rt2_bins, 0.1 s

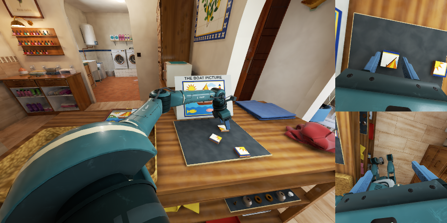R 357 -214 398, 0 0 -100, 0 -100 0, 110. L 652 340 48, 38 -22 -90, -49 -87 0, 58. Base. Head 57 30. Camera 79 76 441, 47 73 -50, 84 -55 0

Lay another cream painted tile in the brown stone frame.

0 128 128 128 128 128 128 0 128 129 124 128 128 128 120 128 128 128 128 128
